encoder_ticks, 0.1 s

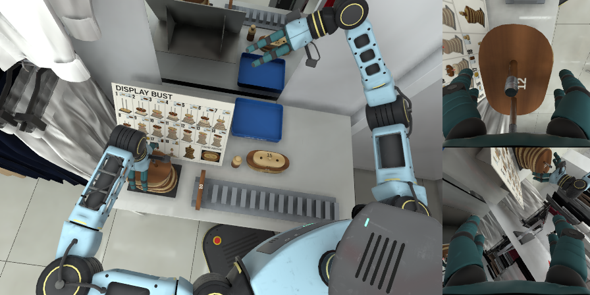R joints 85 33 -47 75 101 -84 -73, 585 -84 475, 23 74 -64, -52 65 56, 112, tips 19 -66 131, 19 66 131, -19 66 131, -19 -66 131. L joints 94 66 -96 105 90 -87 9, 467 311 206, 1 1 -100, -87 48 0, 112, tips 18 74 126, 19 -75 126, -19 -74 126, -19 75 126. Torso joints 729. Base. Camera 203 226 1006, 28 -20 -94, -35 -93 9
3020,2418,1516,2902,3195,1088,1222,112,19,-66,131,19,66,131,-19,66,131,-19,-66,131,3113,2800,957,3237,3074,1059,2155,112,18,74,126,19,-75,126,-19,-74,126,-19,75,126,729,0,0,2048

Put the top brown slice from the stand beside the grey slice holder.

3020,2418,1516,2902,3195,1088,1222,112,19,-66,131,19,66,131,-19,66,131,-19,-66,131,3112,2799,957,3237,3074,1060,2155,111,18,63,131,19,-62,131,-19,-63,131,-19,62,131,729,0,0,2048
